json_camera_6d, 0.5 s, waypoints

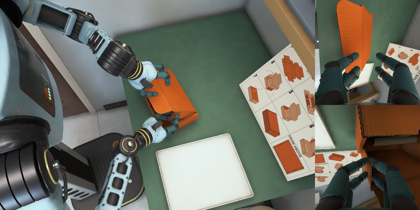R 57 46 836, 69 -39 61, -63 -75 23, 0, tips 19 -5 130, 19 8 131, -19 8 131, -19 -5 130. L 2 -68 765, 49 21 85, 75 -60 -29, 37, tips 19 26 131, 19 -27 131, -19 -26 131, -19 26 131. Base. Camera 901, -4 -43 -90
{"right": {"position": [0.057, 0.046, 0.836], "rotation": [-0.367, 0.541, 0.756, -0.626, -0.745, 0.229], "gripper": 0.000, "thumb": [0.019, -0.005, 0.130], "index": [0.019, 0.008, 0.131], "middle": [-0.019, 0.008, 0.131], "ring": [-0.019, -0.005, 0.130]}, "left": {"position": [0.002, -0.068, 0.765], "rotation": [-0.443, -0.775, 0.451, 0.751, -0.596, -0.286], "gripper": 0.037, "thumb": [0.019, 0.026, 0.131], "index": [0.019, -0.027, 0.131], "middle": [-0.019, -0.026, 0.131], "ring": [-0.019, 0.026, 0.131]}, "base": [0.000, 0.000, 0.000]}

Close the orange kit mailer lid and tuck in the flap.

{"right": {"position": [0.057, 0.046, 0.836], "rotation": [-0.366, 0.538, 0.759, -0.628, -0.745, 0.225], "gripper": 0.000, "thumb": [0.019, 0.010, 0.123], "index": [0.019, -0.024, 0.109], "middle": [-0.019, -0.025, 0.106], "ring": [-0.019, 0.018, 0.117]}, "left": {"position": [0.000, -0.054, 0.767], "rotation": [-0.407, -0.818, 0.406, 0.786, -0.540, -0.302], "gripper": 0.037, "thumb": [0.019, 0.026, 0.131], "index": [0.019, -0.027, 0.131], "middle": [-0.019, -0.026, 0.131], "ring": [-0.019, 0.027, 0.131]}, "base": [0.000, 0.000, 0.000]}
